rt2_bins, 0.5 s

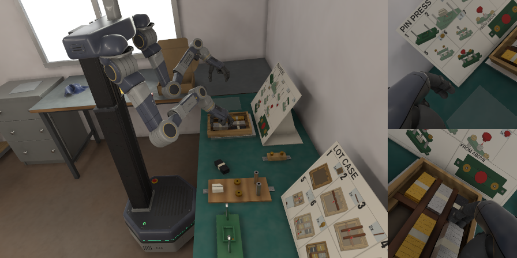R 446 -10 55, -7 14 -99, 100 0 -7, 74, tips 15 3 124, 24 92 126, 6 92 125, -10 43 56, -22 42 50. L 453 288 182, 4 -1 -100, -97 26 -5, 83, tips 15 2 124, 24 -96 126, 6 -96 125, -10 -40 66, -22 -39 60. Base. Camera 441 -1094 782, -11 82 -56, 99 5 -12

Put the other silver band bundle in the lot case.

0 128 126 121 127 127 128 98 128 128 128 128 128 128 128 128 128 128 128 128 128 128 128 128 128 128 128 128 128 36 128 128 128 128 128 128 128 128 128 128 128 128 128 128 128 128 128 128
